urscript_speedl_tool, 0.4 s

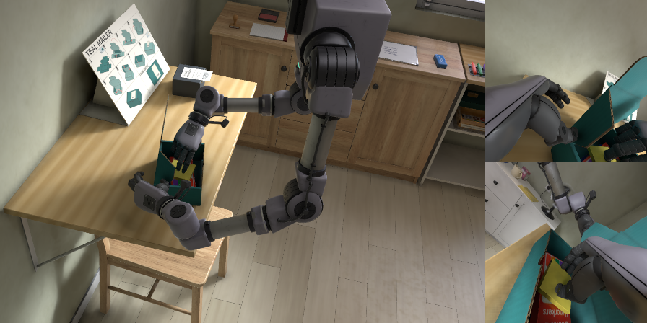R -79 1085 1208, -28 94 -19, -18 -25 -95, 29, tips 15 26 124, 23 70 125, 5 70 125, -11 40 66, -27 38 59. L -161 1031 1076, -1 39 92, 99 14 -5, 48, tips 14 -17 124, 23 -80 126, 5 -80 125, -11 -40 66, -27 -38 59. Base. Camera 2133, 6 66 75, 100 -10 0

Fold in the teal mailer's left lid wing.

speedl(in_tool([0.000, 0.000, 0.000, 0.00, 0.00, 0.00]), a=5) # right
rq_move(136) # right
set_thumb([0.000, -0.003, 0.001]) # right
set_index([0.000, 0.000, 0.000]) # right
set_middle([0.000, 0.000, 0.000]) # right
set_ring([0.000, 0.000, 0.000]) # right
set_little([0.000, 0.000, 0.000]) # right
speedl(in_tool([0.094, 0.019, 0.027, 0.00, 0.00, 0.00]), a=5) # left
rq_move(121) # left
set_thumb([0.001, -0.010, 0.000]) # left
set_index([0.000, 0.004, 0.000]) # left
set_middle([0.000, 0.005, 0.000]) # left
set_ring([0.000, 0.000, 0.000]) # left
set_little([0.000, 0.000, 0.000]) # left
set_base([0.000, 0.000, 0.000])
